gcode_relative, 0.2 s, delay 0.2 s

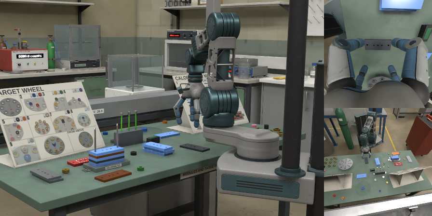R 360 -262 979, 0 0 -100, 40 -92 0, 100, tips 0 -59 157, 60 0 157, 0 59 157, -60 0 158. Base. Camera -161 1543 1342, 34 -93 -16, -94 -35 1

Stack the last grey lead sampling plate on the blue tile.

G91 G1 X-0.4 Y-0.4 Z0.0 A0.0 B0.0 C0.0 S99.8
M100 (base) 1.1 0.0 0.1
